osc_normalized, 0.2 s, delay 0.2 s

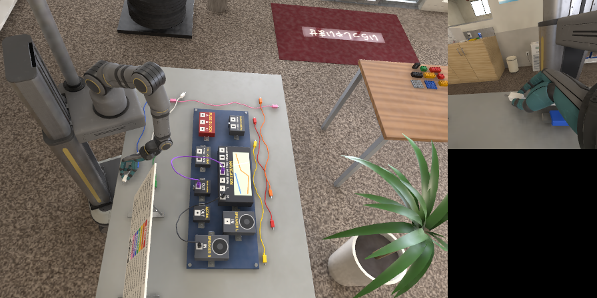R 29 -287 21, -51 -61 -60, -77 64 0, 3, tips 13 28 104, 13 50 105, 5 37 54. Base. Camera 71 -899 1184, 29 44 -85, 91 -39 11

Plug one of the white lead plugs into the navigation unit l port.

[0.210, -0.010, 0.195, -0.047, -0.053, 0.205, 1.00, 0.012, 0.034, -0.020, 0.008, -0.032, -0.014, 0.000, 0.000, 0.000, 0.000, 0.000, 0.000]
